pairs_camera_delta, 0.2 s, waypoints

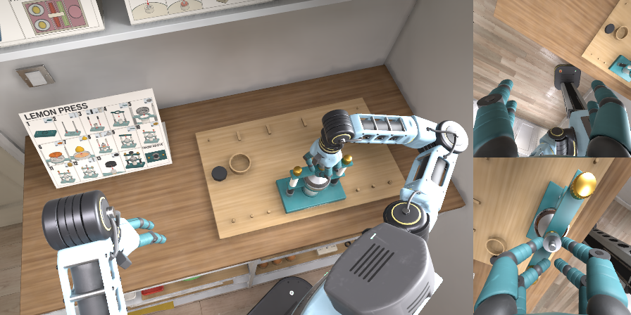R 247 30 1058, 0 47 88, 67 65 -35, 21, tips 19 -18 131, 19 19 131, -19 11 129, -19 -10 129. L -202 182 650, 0 46 89, 72 -61 32, 112, tips 19 66 131, 19 -66 131, -19 -66 131, -19 66 131. Base. Camera 2047, 0 -46 -89

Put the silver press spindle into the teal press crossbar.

R: position x=-5 y=-10 z=+6 rotation rx=+0.2 ry=+18.7 rz=+35.9 grip=-15 thumb thumb_x=+0 thumb_y=+6 thumb_z=-2 index index_x=+0 index_y=-10 index_z=-3 middle middle_x=+0 middle_y=-1 middle_z=-1 ring ring_x=+0 ring_y=+1 ring_z=-1 | L: position x=+0 y=+0 z=+0
